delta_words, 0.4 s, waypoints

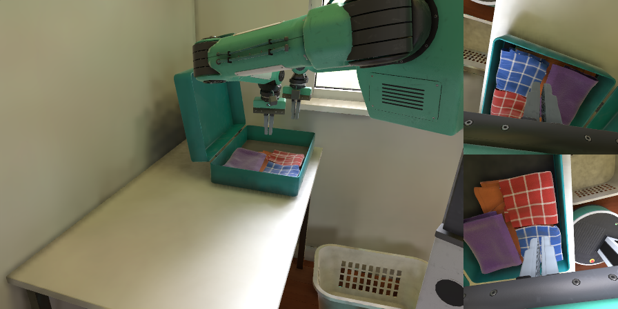R 265 432 1409, -2 100 -7, 95 0 -32, 4. L 136 430 1219, 1 100 5, -99 0 16, 4. Base. Camera 1443, 0 40 92, 100 -1 0

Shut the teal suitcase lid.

R right 46 up 1 away 13 cw 4 open 3 L right 0 open 3 B500500538
